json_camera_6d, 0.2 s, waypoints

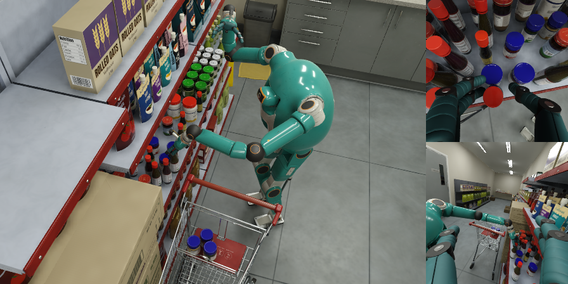R 74 -527 1954, -6 78 -62, -97 -19 -14, 126, tips 0 -75 146, 12 74 147, -12 74 147. L -210 38 1991, -51 36 78, 48 -64 61, 38, tips 0 29 145, 12 -27 146, -12 -27 146. Base. Camera 2412, 3 -68 -74
{"right": {"position": [0.074, -0.527, 1.954], "rotation": [0.226, -0.599, -0.768, -0.972, -0.191, -0.138], "gripper": 0.126, "thumb": [0.000, -0.075, 0.146], "index": [0.012, 0.074, 0.147], "middle": [-0.012, 0.074, 0.147]}, "left": {"position": [-0.210, 0.038, 1.991], "rotation": [-0.715, -0.682, -0.154, 0.477, -0.637, 0.606], "gripper": 0.038, "thumb": [0.000, 0.029, 0.145], "index": [0.012, -0.027, 0.146], "middle": [-0.012, -0.027, 0.146]}, "base": [0.000, 0.000, 0.000]}

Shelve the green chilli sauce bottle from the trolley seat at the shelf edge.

{"right": {"position": [0.074, -0.527, 1.954], "rotation": [0.226, -0.599, -0.768, -0.972, -0.190, -0.138], "gripper": 0.126, "thumb": [0.000, -0.075, 0.146], "index": [0.012, 0.074, 0.147], "middle": [-0.012, 0.074, 0.147]}, "left": {"position": [-0.205, 0.040, 1.989], "rotation": [-0.715, -0.682, -0.154, 0.477, -0.637, 0.606], "gripper": 0.039, "thumb": [0.000, 0.029, 0.146], "index": [0.012, -0.027, 0.147], "middle": [-0.012, -0.027, 0.146]}, "base": [0.000, 0.000, 0.000]}
